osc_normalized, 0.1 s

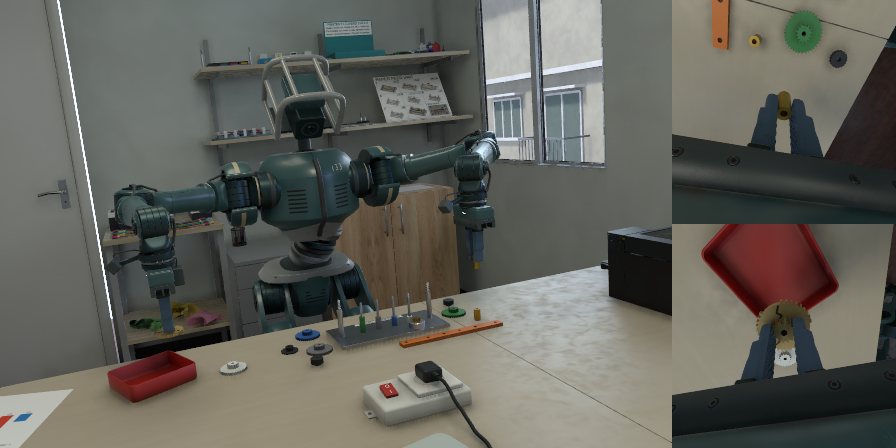R 514 -454 867, -1 1 -100, -100 -1 1, 20. L 502 264 888, 0 0 -100, -100 0 0, 14. Base. Camera 1726 -459 1233, -94 29 -17, 31 94 -10

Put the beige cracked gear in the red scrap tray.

[0.004, -0.068, -0.090, 0.000, 0.000, 0.000, 0.75, 0.000, 0.000, 0.000, 0.000, 0.000, 0.000, 0.83, 0.000, 0.000, 0.000]
